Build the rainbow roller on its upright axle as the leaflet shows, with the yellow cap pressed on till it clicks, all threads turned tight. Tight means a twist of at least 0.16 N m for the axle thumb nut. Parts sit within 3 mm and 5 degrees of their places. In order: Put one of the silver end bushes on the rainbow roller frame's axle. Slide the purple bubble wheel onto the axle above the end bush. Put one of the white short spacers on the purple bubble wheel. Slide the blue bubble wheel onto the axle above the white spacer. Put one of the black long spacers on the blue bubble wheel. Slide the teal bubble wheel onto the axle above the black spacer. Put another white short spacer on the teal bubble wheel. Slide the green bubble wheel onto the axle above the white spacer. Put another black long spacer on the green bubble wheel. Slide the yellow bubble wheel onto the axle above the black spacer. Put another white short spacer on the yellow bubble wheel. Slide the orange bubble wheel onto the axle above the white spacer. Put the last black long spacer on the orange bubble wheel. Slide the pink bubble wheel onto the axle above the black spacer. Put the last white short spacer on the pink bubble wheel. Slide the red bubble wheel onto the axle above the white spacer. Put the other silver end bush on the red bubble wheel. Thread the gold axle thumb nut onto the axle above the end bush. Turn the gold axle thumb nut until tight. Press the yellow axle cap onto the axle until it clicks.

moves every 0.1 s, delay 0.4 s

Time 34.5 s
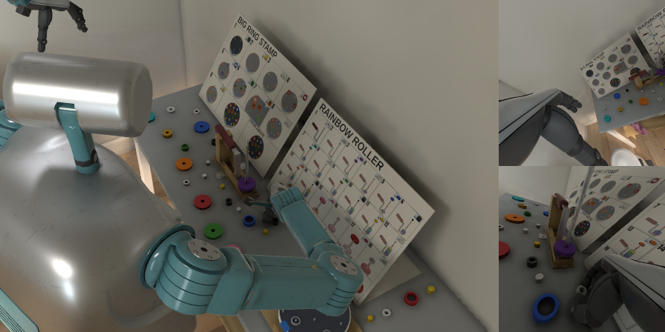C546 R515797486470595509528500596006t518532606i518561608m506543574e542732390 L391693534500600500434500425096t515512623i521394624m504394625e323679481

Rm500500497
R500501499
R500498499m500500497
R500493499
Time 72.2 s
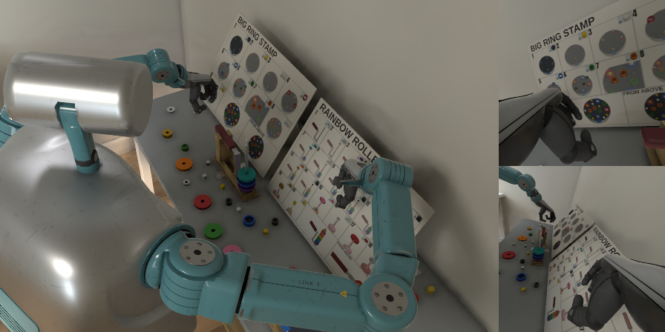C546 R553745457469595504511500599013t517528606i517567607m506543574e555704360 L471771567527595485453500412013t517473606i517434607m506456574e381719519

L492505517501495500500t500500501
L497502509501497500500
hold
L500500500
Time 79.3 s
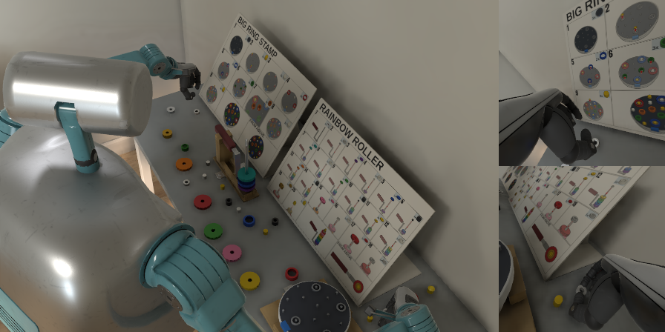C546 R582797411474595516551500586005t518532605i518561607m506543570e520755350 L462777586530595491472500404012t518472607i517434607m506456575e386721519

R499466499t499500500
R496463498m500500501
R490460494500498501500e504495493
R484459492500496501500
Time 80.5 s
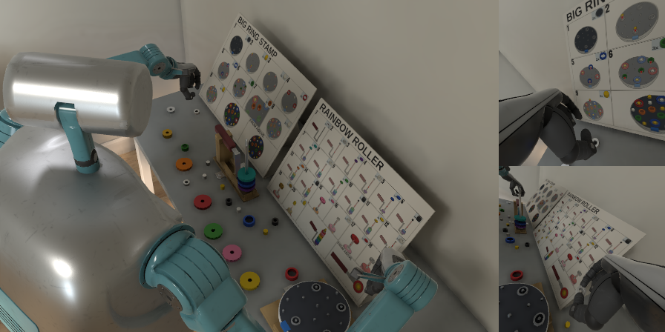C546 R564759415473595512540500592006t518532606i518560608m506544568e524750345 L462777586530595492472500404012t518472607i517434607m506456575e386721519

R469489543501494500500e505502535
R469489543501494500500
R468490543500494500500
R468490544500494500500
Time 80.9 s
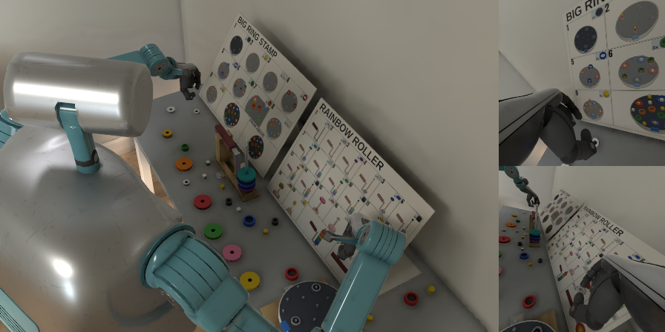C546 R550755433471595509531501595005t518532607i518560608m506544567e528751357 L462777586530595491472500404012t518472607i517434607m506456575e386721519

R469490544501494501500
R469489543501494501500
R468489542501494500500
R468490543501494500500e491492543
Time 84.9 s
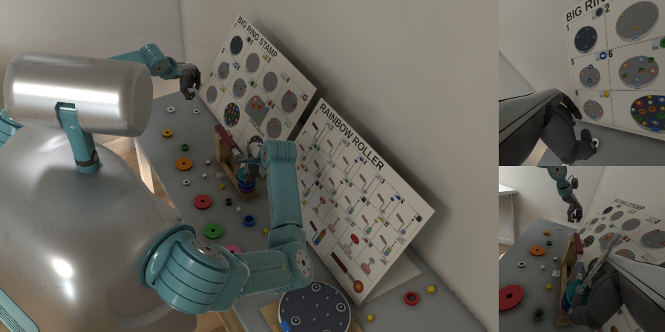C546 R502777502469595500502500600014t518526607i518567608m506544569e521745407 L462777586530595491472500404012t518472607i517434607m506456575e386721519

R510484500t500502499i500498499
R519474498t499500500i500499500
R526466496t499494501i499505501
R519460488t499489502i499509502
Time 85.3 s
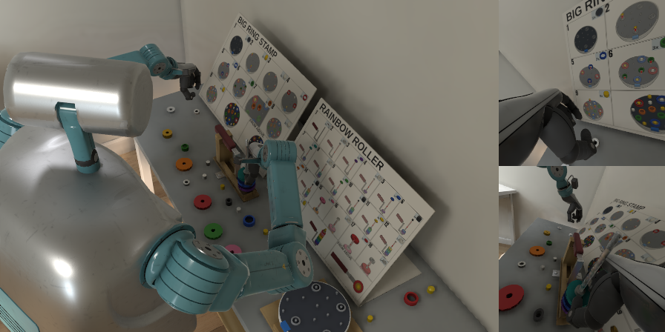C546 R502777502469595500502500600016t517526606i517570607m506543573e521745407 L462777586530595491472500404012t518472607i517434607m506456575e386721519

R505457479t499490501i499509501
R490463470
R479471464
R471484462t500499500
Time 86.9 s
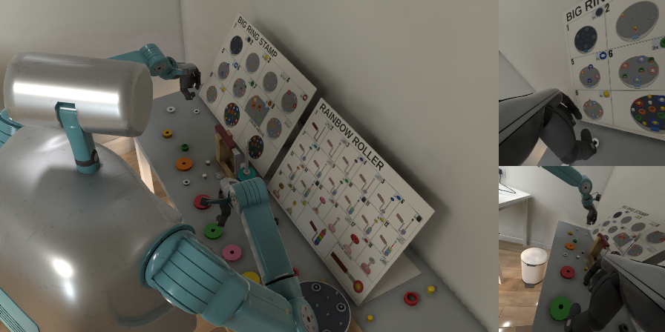C546 R483781469469595500502500600031t516515607i516578608m506544574e521757379 L462777586530595491472500404012t518472607i517434607m506456575e386721519

R500503500
hold
R500500500
hold
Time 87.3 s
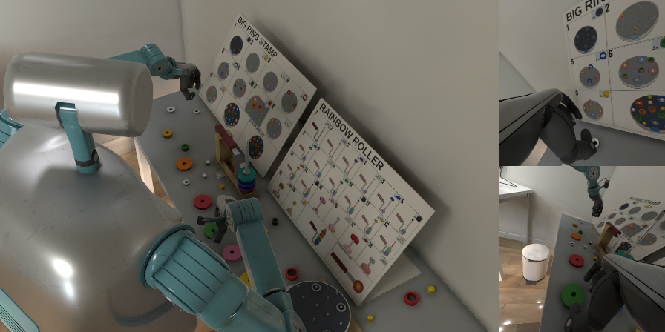C546 R482791468469595500502500600031t516515607i516578608m506544574e518759375 L462777586530595491472500404012t518472607i517434607m506456575e386721519

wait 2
R497505500
R495509501
R496510501
R497509500
R497508500
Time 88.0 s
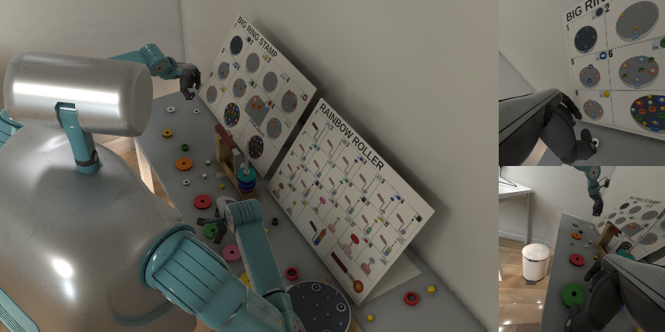C546 R482791468469595500502500600031t516515607i516578608m506544574e518759375 L462777586530595491472500404012t518472607i517434607m506456575e386721519

R498507500t500502499i500498499
R499506500t500504499i500495499
R500504500
Rt500505500i500495500
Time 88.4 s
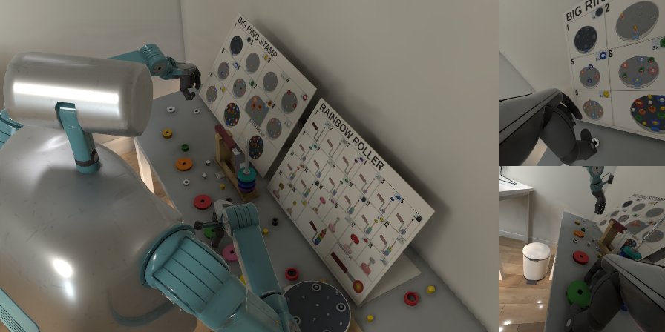C546 R480796468469595500501500600031t516515607i516578608m506544574e516760375 L462777586530595491472500404012t518472607i517434607m506456575e386721519

Rt500503500i500499500
Rt500505499i501497499m500500497
hold
Rt500506499i501496499m500500497
Rm500500497
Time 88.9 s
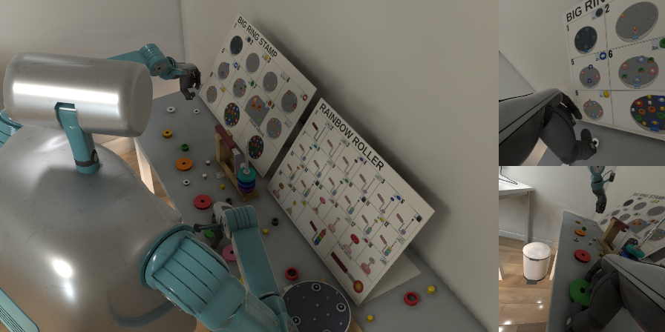C546 R479797468469595500502500600027t517517607i516575608m506544574e515761375 L462777586530595492472500404012t518472607i517434607m506456575e386721519

R500501500m500500497
R500497500
R500491500m500500497
R501479502e507495506
R503469505e510493512
R508461513t500504499m500500497e511490521
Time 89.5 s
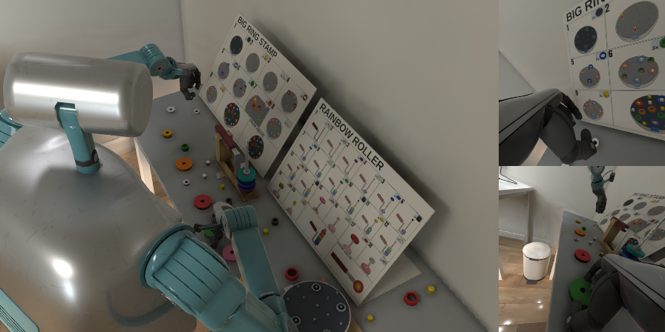C546 R479796468469595500502500600026t517519606i517575607m506544568e515761375 L462777586530595491472500404012t518472607i517434607m506456575e386721519

R513456521e512487530
R515454526
R516454527m500501498
R516453527
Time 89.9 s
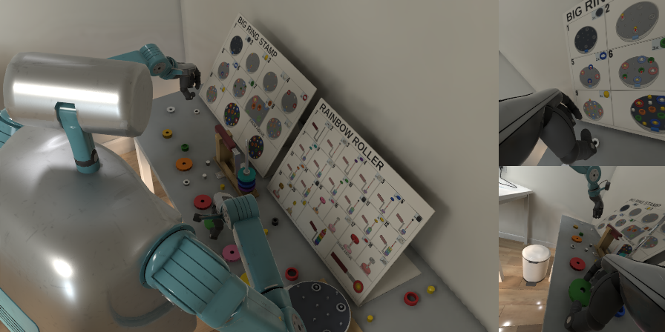C546 R481784471469595501502500600026t517519606i517575607m506544566e519758380 L462777586530595492472500404012t518472607i517434607m506456575e386721519

R516453526
R517454527
R517456528e512466531
R518466530e513464527
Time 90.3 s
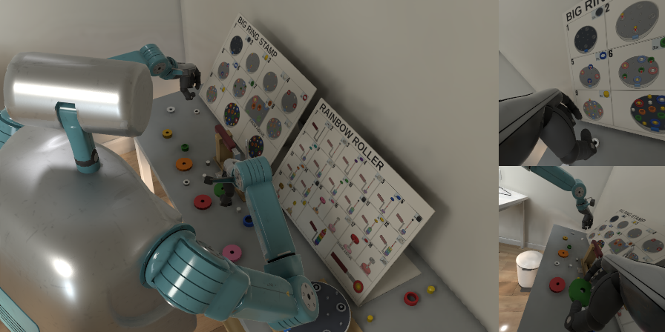C546 R488764482469595500502500600026t517519606i517575607m506545563e524749395 L462777586530595492472500404012t518472607i517434607m506456575e386721519

R519479531e506471523
R516491526
R510498517
R505502508
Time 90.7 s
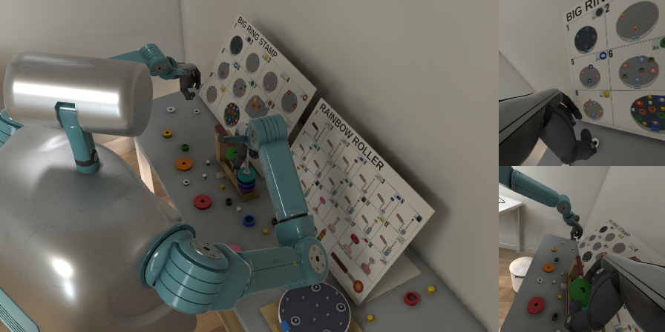C546 R496746494469595500501501600027t517519606i517575607m506545563e529735409 L462777586530595492472500404012t518472607i517434607m506456575e386721519

hold
hold
hold
hold
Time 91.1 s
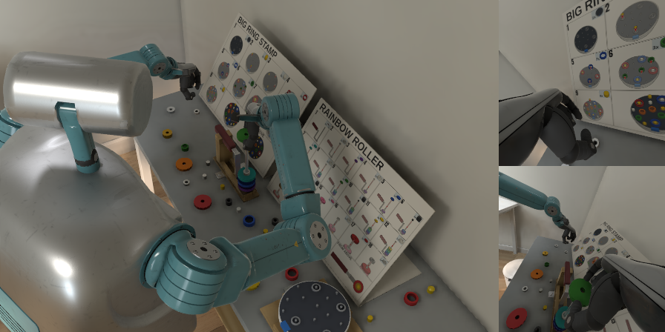C546 R501744502469595500501501600027t517519606i517575607m506545563e529730414 L462777586530595492472500404012t518472607i517434607m506456575e386721519

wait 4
R500503500
R500507500
R500512500
R500518500
R500528500
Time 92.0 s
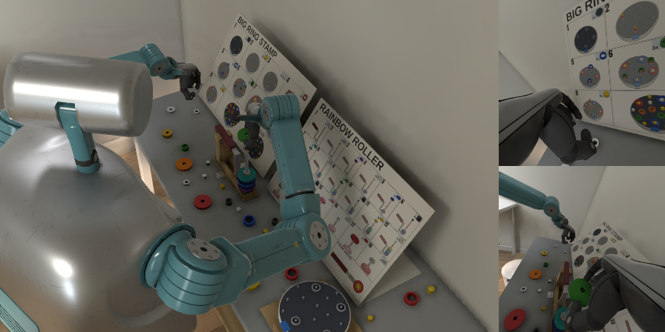C546 R501744502469595500502500600027t517519606i517575607m506545563e529731414 L462777586530595491472500404012t518472607i517434607m506456575e386721519

R500538500
R501544500
R501544500
R500538500
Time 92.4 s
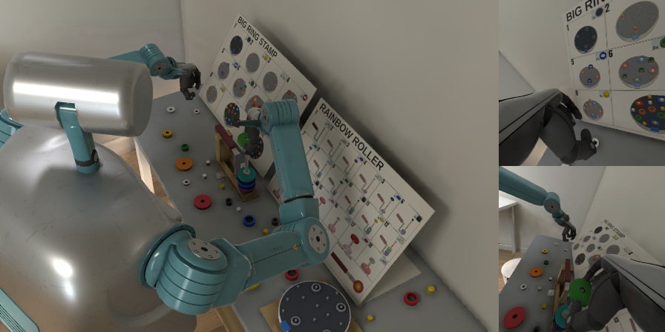C546 R501751502469595500502500600027t517519606i517575607m506545563e527735412 L462777586530595491472500404012t518472607i517434607m506456575e386721519

R500529500t500503500i500496499
R500516500t500501500i500499500
R500506500t500499500i500501500
Rt499499500
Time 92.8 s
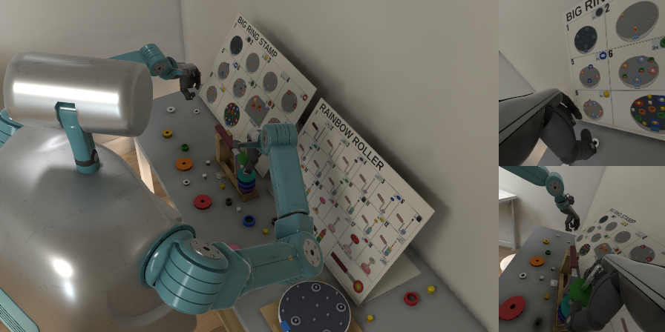C546 R501769502469595500501500600027t517519606i517575607m506545563e524742408 L462777586530595491472500404012t518472607i517434607m506456575e386721519

Rt499498500i500502500
Rt500497501i500502501
Rt500497502i500503502
Rm500499502
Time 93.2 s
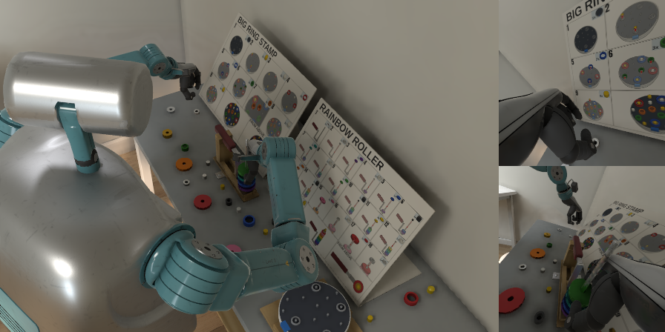C546 R501775502469595500502500600028t517518607i516577608m506545563e523743407 L462777586530595491472500404012t518472607i517434607m506456575e386721519

R501499500t499499501i499501501m500499506
R506494500
R513490499t500502498i500497498m500500510
R525490494t501508498i501492498
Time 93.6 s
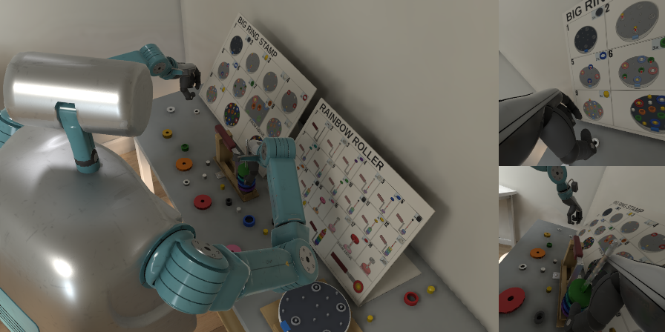C546 R501775502469595500502500600033t516515608i516580609m506545563e523743407 L462777586530595491472500404012t518472607i517434607m506456575e386721519

R534494488t501512498i501488498
R532505476t501511499i501490499
R525516464t500500499i500499499m500500499
R519522458t500495500i500499500m500499500
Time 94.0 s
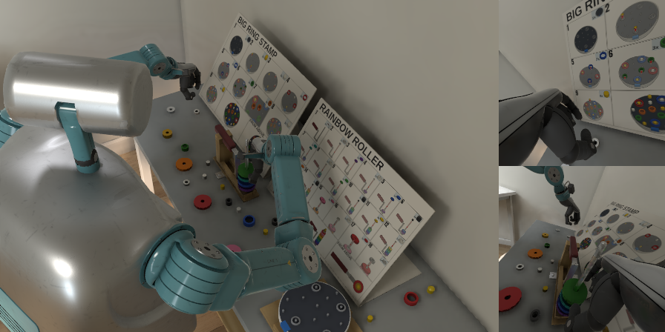C546 R505772502469595500501500600031t516515608i516578609m507544571e524742407 L462777586530595491472500404012t518472607i517434607m506456575e386721519

R516525459500500500500t500497500i500498500
R513528467t500501500
R509529477t500504500
R504524487t500505500
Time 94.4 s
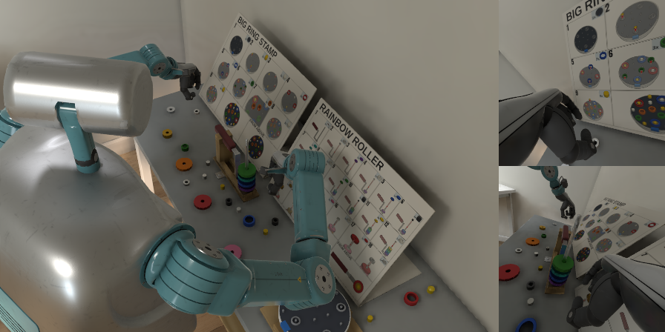C546 R518777487469595501502500600019t517523606i517570607m507544574e531744392 L462777586530595491472500404012t518472607i517434607m506456575e386721519

R501517495t500501500
R501509499t500502499i500497499m500501498
Rt500501500i500500501m500501500
Rt500501500i500498500m500500499
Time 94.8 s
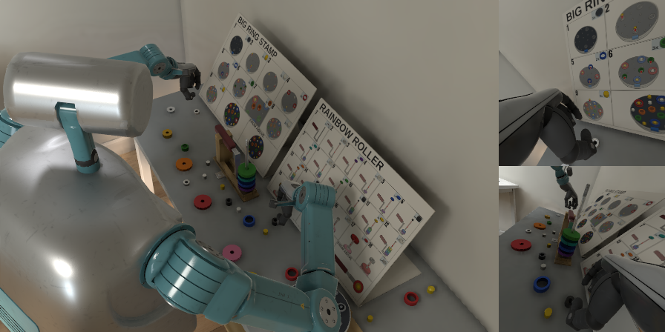C546 R522788476469595501502500600015t517525606i517567607m507543574e531748381 L462777586530595491472500404012t518472607i517434607m506456575e386721519

Rt501501501i500501501m500500501
hold
Ri500501500
hold
hold
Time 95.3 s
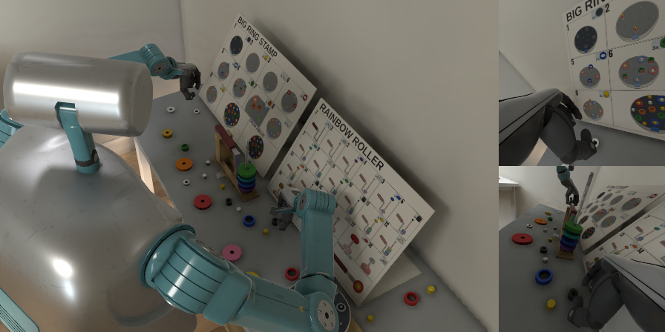C546 R522791476469595501502500600013t517527607i517565608m507543574e531749380 L462777586530595491472500404012t518472607i517434607m506456575e386721519

hold
R498505500
R496510500
R496511500
R496509501
R497508500
R498508500t500503499i500497500
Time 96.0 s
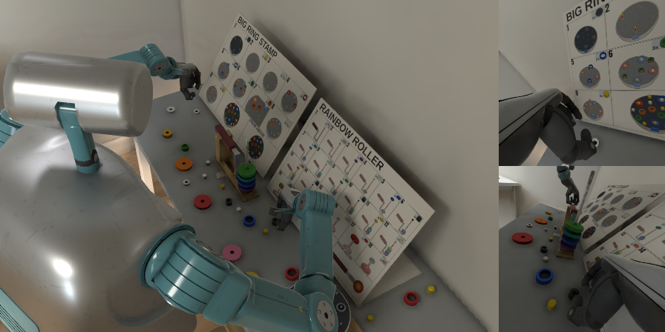C546 R522793476469595500502500600013t518527607i518566608m507544574e530749380 L462777586530595491472500404012t518472607i517434607m506456575e386721519

R499506500t500505499i500495500
R499503500t500505500
Ri501495500
Ri501495500
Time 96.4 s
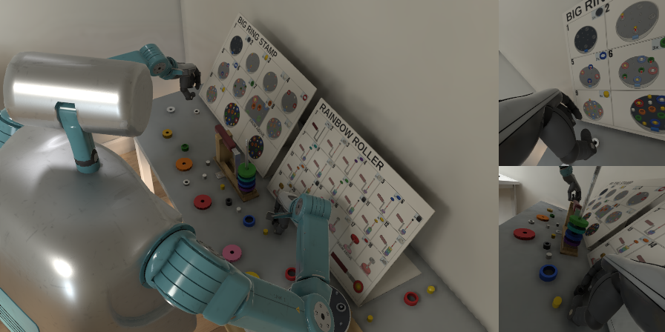C546 R520796476469595500502500600013t518527607i518566608m507544574e529750380 L462777586530595491472500404012t518472607i517434607m506456575e386721519

Rt499498499i500499499
Rt500500499i500498498m500500497
hold
Rt500503499i500497499m500500497
